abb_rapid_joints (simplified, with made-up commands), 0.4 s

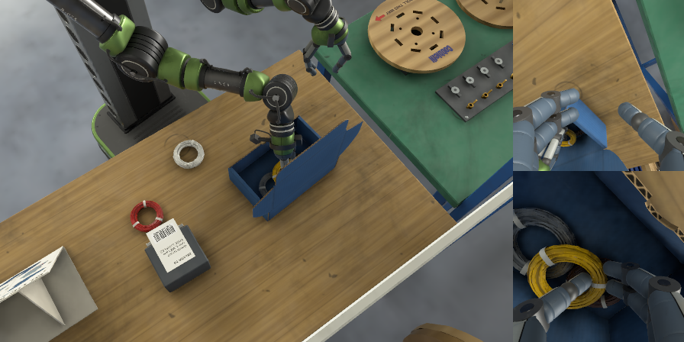R joints -31 37 57 -38 -78 -96, 668 66 42, 11 11 -99, -69 73 0, 13, tips 0 -16 145, 12 14 146, -12 15 146. L joints 5 12 117 -18 -90 -140, 572 282 164, 16 -14 -98, 68 73 0, 42, tips 0 30 145, 12 -29 146, -12 -29 147. Torso joints 615. Base. Camera 1024 -372 1217, -30 28 -91, 67 74 0
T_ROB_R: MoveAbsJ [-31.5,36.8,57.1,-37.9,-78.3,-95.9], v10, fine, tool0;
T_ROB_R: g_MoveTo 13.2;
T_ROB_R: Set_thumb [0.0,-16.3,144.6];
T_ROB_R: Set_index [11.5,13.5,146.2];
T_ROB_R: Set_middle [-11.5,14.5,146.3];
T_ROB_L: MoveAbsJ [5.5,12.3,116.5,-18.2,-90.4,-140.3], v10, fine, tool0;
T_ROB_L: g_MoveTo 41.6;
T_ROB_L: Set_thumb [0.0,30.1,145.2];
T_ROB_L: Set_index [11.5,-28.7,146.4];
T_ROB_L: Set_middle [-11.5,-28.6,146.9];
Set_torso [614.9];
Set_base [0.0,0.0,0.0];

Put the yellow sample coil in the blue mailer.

T_ROB_R: g_MoveTo 16.1;
T_ROB_R: Set_thumb [0.0,-18.4,144.9];
T_ROB_R: Set_index [11.5,15.8,146.4];
T_ROB_R: Set_middle [-11.5,16.7,146.4];
T_ROB_L: MoveAbsJ [11.6,13.5,117.7,-5.0,-92.6,-125.9], v150, fine, tool0;
T_ROB_L: g_MoveTo 41.9;
T_ROB_L: Set_thumb [0.0,30.3,145.3];
T_ROB_L: Set_index [11.5,-28.1,146.3];
T_ROB_L: Set_middle [-11.5,-28.5,146.8];
